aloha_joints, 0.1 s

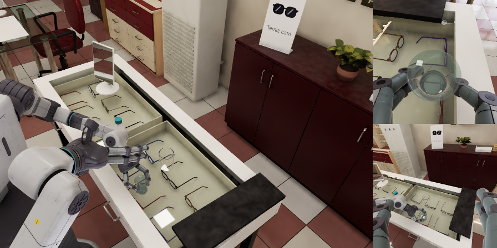R joints 84 37 -43 100 -81 69 -99, 519 -2 596, 30 84 -45, 94 -35 -3, 126, tips 0 -75 146, 12 74 147, -12 74 147. L joints -16 41 2 110 -112 43 -133, 470 258 49, 58 -47 -66, -64 -77 0, 37, tips 0 26 145, 12 -25 146, -12 -31 146. Torso joints 271. Camera 747 -497 1130, -8 74 -67, 99 13 2
[-0.288, 0.708, 0.027, 1.916, -1.946, 0.752, -2.316, 0.29, 0.000, 0.026, 0.145, 0.012, -0.025, 0.146, -0.012, -0.031, 0.146, 1.468, 0.651, -0.747, 1.744, -1.413, 1.203, -1.723, 1.00, 0.000, -0.075, 0.146, 0.012, 0.074, 0.147, -0.012, 0.074, 0.147, 0.271]

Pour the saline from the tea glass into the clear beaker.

[-0.291, 0.722, 0.042, 1.939, -1.946, 0.766, -2.293, 0.18, 0.000, 0.008, 0.139, 0.012, -0.011, 0.142, -0.012, -0.018, 0.143, 1.468, 0.651, -0.746, 1.744, -1.413, 1.203, -1.723, 1.00, 0.000, -0.075, 0.146, 0.012, 0.074, 0.147, -0.012, 0.074, 0.147, 0.271]
